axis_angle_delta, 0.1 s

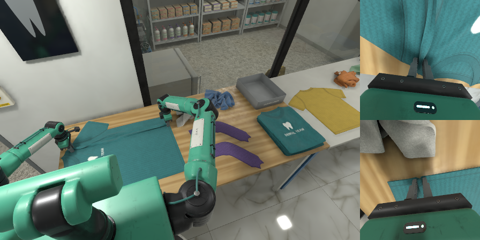R 739 -325 15, -1 -1 -100, -100 0 1, 15. L 742 295 14, 0 0 -100, -100 1 0, 14. Base. Camera -97 -156 990, 64 -20 -74, -32 -95 -2

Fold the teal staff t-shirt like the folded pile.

right position: 0.0 -0.1 -0.4; rotation: 0.01 0.96 -0.27 0.2; gripper: 1.2
left position: 0.0 0.0 -0.4; rotation: 0.74 0.65 0.20 0.1; gripper: 1.1
base: 0.0 0.0 0.0
